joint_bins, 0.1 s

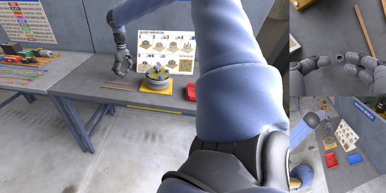R joints -46 139 27 89 -59 32 34, 820 -514 28, 0 0 -100, -9 100 0, 32, tips 0 -28 159, 15 27 160, -15 27 160. Torso joints 537. Base. Head -43 39. Camera 120 -65 483, 57 -53 -63, -68 -73 0

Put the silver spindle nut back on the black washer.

128 128 128 128 128 128 128 54 128 128 128 128 128 128 128 128 128 128 128 128 128 128 128
